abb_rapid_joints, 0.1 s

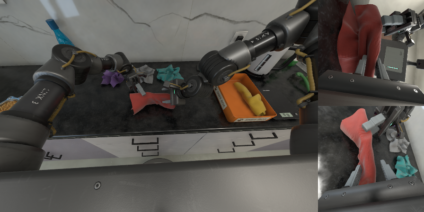R joints 113 23 -125 134 -30 -36 86, 471 -52 94, 46 50 -74, 85 0 53, 55. L joints 90 6 -131 54 -39 106 100, 479 57 93, -86 -50 -12, -14 0 99, 26. Torso joints 686. Base. Head -3 56. Camera 121 -3 520, 56 -3 -83, -5 -100 0
T_ROB_R: MoveAbsJ [112.6,23.5,-125.2,134.4,-29.7,-36.0,85.7], vmax, fine, tool0;
T_ROB_R: g_MoveTo 55.0;
T_ROB_L: MoveAbsJ [89.5,5.6,-130.5,53.8,-39.5,106.0,100.5], vmax, fine, tool0;
T_ROB_L: g_MoveTo 26.0;
Set_torso [686.1];
Set_base [0.0,0.0,0.0];
Set_head [-3.1,56.1];

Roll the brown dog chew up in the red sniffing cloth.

T_ROB_R: MoveAbsJ [113.4,23.5,-125.1,134.7,-30.0,-35.5,86.4], vmax, fine, tool0;
T_ROB_R: g_MoveTo 56.5;
T_ROB_L: MoveAbsJ [89.9,6.4,-129.5,54.9,-37.0,105.4,103.7], vmax, fine, tool0;
T_ROB_L: g_MoveTo 22.1;
